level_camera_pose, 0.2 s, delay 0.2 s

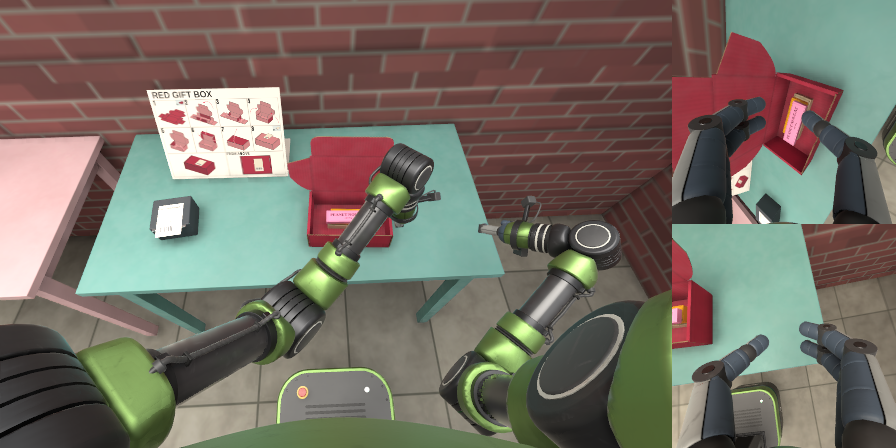R 408 695 394, 0 80 61, 100 3 -4, 34, tips 0 -26 145, 12 25 146, -12 26 146. L 151 666 455, 6 80 60, 12 59 -80, 40, tips 0 29 146, 12 -29 147, -12 -28 146. Base. Camera 906, 0 86 50, 100 0 0
R602674348500580561600503496034t500500500i500500500m500500500 L538667364506580560512559420040t500500500i500500500m500500500 B500500500

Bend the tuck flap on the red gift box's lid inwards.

R589678362483574565597503523036t500498501i500501501m500500501 L520656379501566575504575434040i500500499
